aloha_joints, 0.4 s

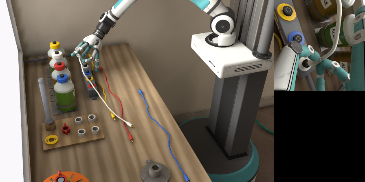R joints 29 45 93 77 38 -26, 735 -200 90, 67 31 -68, 42 -91 0, 6, tips 0 -13 133, 100 -33 140, 6 6 131, -5 11 133, -99 -32 140. Torso joints 640. Base. Camera 910 1335 998, -24 -77 -59, -95 30 0
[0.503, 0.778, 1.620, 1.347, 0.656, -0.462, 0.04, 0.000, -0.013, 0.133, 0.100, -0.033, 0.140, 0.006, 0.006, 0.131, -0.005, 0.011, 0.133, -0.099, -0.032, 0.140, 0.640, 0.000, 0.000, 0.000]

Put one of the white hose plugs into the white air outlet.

[0.525, 0.779, 1.640, 1.375, 0.672, -0.510, 0.00, 0.000, 0.000, 0.123, 0.100, -0.032, 0.140, 0.000, 0.000, 0.125, 0.000, 0.000, 0.124, -0.100, -0.033, 0.140, 0.639, 0.000, 0.000, 0.000]
